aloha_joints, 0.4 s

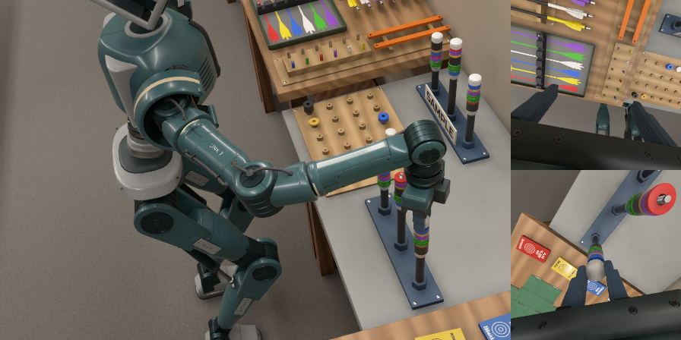R joints 98 69 -83 62 -94 104 -148, 464 -568 1022, 1 0 -100, 63 77 1, 26. L joints 136 38 -123 69 -57 101 -156, 507 303 1176, 0 0 -100, 0 -100 0, 110. Torso joints 363. Base. Camera 139 -1327 2049, 3 70 -72, 97 -20 -16
[2.379, 0.662, -2.149, 1.208, -0.994, 1.769, -2.721, 1.00, 1.712, 1.209, -1.453, 1.084, -1.639, 1.808, -2.584, 0.24, 0.363, 0.000, 0.000, 0.000]

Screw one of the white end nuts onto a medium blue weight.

[2.379, 0.662, -2.149, 1.208, -0.994, 1.769, -2.721, 1.00, 1.706, 1.213, -1.453, 1.092, -1.638, 1.802, -2.579, 0.14, 0.362, 0.000, 0.000, 0.000]
